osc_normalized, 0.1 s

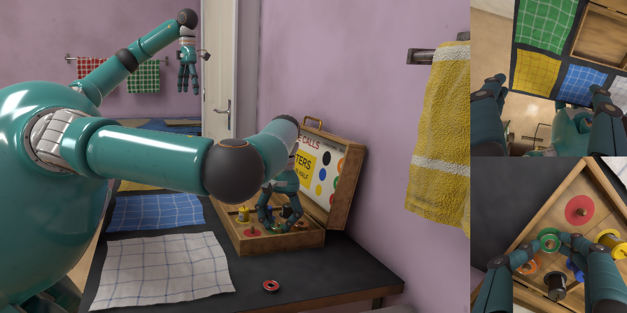R 509 -295 51, 0 1 -100, -54 84 1, 26, tips 0 -21 145, 12 22 146, -12 22 146. L 468 241 347, 0 0 -100, 0 -100 0, 126, tips 0 75 145, 12 -74 147, -12 -74 147. Base. Camera 80 -899 413, 44 86 -25, 89 -45 2

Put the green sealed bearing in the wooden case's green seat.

[0.000, 0.000, 0.000, 0.000, 0.000, 0.000, 0.82, 0.000, -0.016, 0.009, 0.000, 0.015, 0.005, 0.000, 0.017, 0.005, 0.000, 0.000, 0.000, 0.000, 0.000, 0.000, -1.00, 0.000, 0.000, 0.000, 0.000, 0.000, 0.000, 0.000, 0.000, 0.000, 0.000, 0.000, 0.000]
